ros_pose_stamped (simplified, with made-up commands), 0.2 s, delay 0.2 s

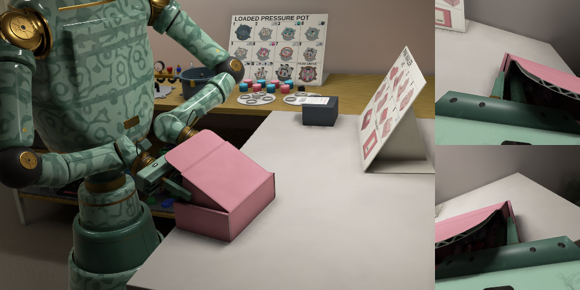R 415 -115 879, 94 2 -35, 1 -100 -5, 2. L 403 89 875, 93 7 -37, 10 -99 6, 14. Base. Camera 1154 -1006 1480, -54 75 -38, 83 55 -8
right_pose: {position: {x: 0.4146, y: -0.1147, z: 0.8787}, orientation: {x: -0.822, y: 0.012, z: -0.569, w: 0.023}}
right_gripper: {position: 0.0021}
left_pose: {position: {x: 0.4035, y: 0.0887, z: 0.8750}, orientation: {x: -0.826, y: -0.061, z: -0.560, w: 0.004}}
left_gripper: {position: 0.0144}
base: {forward: 0.0000, left: 0.0000, turn_left: 0.000}

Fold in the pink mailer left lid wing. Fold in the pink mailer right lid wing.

right_pose: {position: {x: 0.4139, y: -0.1137, z: 0.8761}, orientation: {x: -0.827, y: 0.007, z: -0.561, w: 0.020}}
right_gripper: {position: 0.0004}
left_pose: {position: {x: 0.3538, y: 0.0961, z: 0.8779}, orientation: {x: -0.828, y: -0.053, z: -0.559, w: 0.007}}
left_gripper: {position: 0.0142}
base: {forward: 0.0001, left: 0.0000, turn_left: 0.000}
